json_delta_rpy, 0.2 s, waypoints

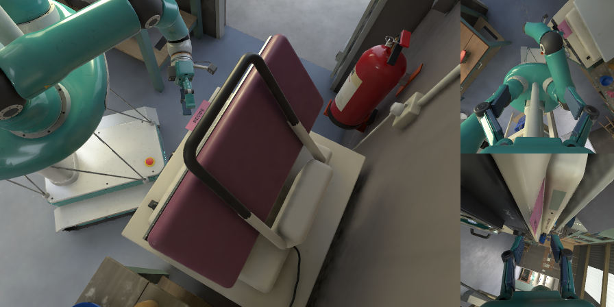R 419 -162 16, -12 -97 -20, 22 -22 95, 50. L 305 -3 547, 0 0 -100, 0 -100 0, 96. Camera 390 -637 827, 12 35 -93, 96 -28 2

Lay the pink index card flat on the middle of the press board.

{"right": {"position": {"x": -2.0, "y": -14.6, "z": -9.2}, "rotation": {"roll": 0.3, "pitch": -0.2, "yaw": 0.2}}, "left": {"position": {"x": -0.3, "y": -0.4, "z": 0.1}}}
